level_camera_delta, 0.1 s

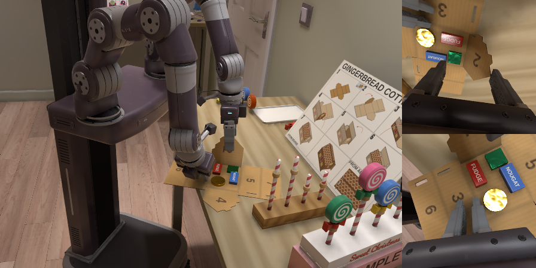R 41 614 869, 24 82 52, 91 0 -41, 16. L 123 544 959, 10 99 -2, 14 1 99, 80. Base. Camera 633, 3 48 87, 100 -6 0

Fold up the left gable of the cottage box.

R499503501500500500501 L504503491501500496501 B500500500
